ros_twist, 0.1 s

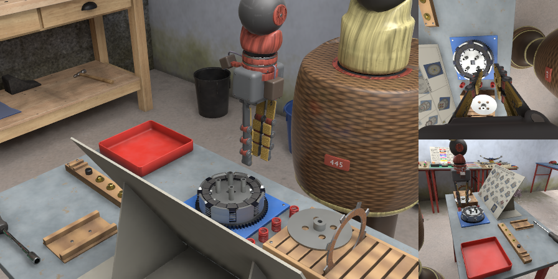R 421 -93 119, 4 -2 -100, -98 17 -4, 29. Camera 1154 331 620, -71 -51 -49, -57 82 -3

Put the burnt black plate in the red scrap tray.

twist: {linear: {x: -0.011, y: -0.033, z: -0.060}, angular: {x: 0.00, y: 0.00, z: 0.00}}
gripper: {position: 0.029}
